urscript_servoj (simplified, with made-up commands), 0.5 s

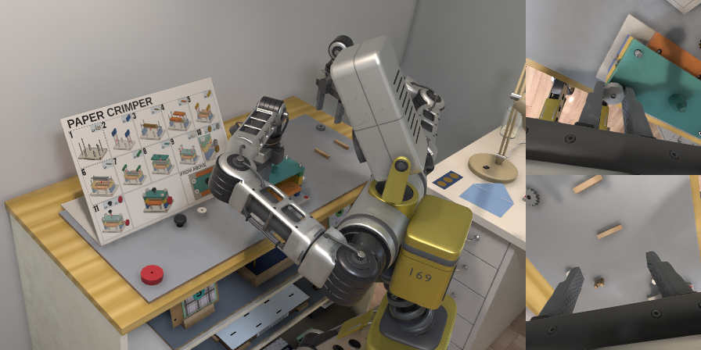R joints 119 86 -99 90 -88 110 -55, 359 -517 169, 0 1 -100, -86 51 0, 80. L joints 103 -8 -90 75 -77 91 -100, 387 -124 130, 0 0 -100, -6 -100 0, 24. Torso joints 327. Base. Camera -96 1053 1016, 31 -77 -56, -89 -44 10
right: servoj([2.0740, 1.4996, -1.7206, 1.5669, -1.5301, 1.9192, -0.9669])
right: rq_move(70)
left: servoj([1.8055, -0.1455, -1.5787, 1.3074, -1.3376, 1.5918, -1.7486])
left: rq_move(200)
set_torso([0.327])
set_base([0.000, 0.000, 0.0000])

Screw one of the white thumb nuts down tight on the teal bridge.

left: servoj([1.8060, -0.1455, -1.5791, 1.3078, -1.3373, 1.5914, -1.7407])
left: rq_move(165)
set_base([0.000, 0.000, 0.0001])
